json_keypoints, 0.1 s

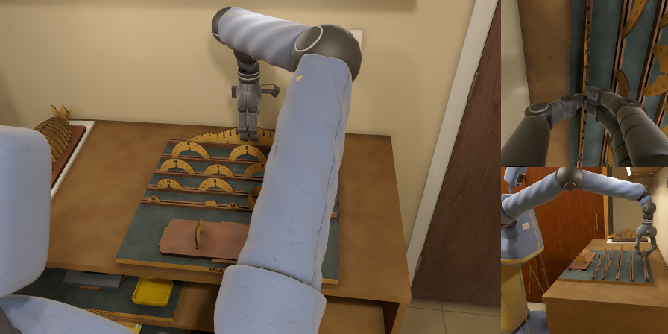R 963 -114 75, -7 0 -100, -100 1 7, 0, tips 0 -11 176, 15 9 178, -15 9 178. Base. Camera -147 -307 905, 75 14 -65, 14 -99 -4
{"arm": {"points": [970.4, -113.7, 194.5, 972.6, -114.0, 74.2, 952.6, -113.8, 75.5], "thumb": [0.0, -11.0, 175.6], "index": [15.2, 9.0, 177.5], "middle": [-15.2, 9.1, 177.7]}, "base": [0.0, 0.0, 0.000]}

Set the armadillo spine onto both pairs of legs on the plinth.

{"arm": {"points": [970.0, -112.8, 210.9, 972.3, -113.1, 90.5, 952.3, -112.9, 91.8], "thumb": [0.0, 16.6, 159.8], "index": [15.2, -12.5, 166.9], "middle": [-15.2, -13.3, 166.2]}}
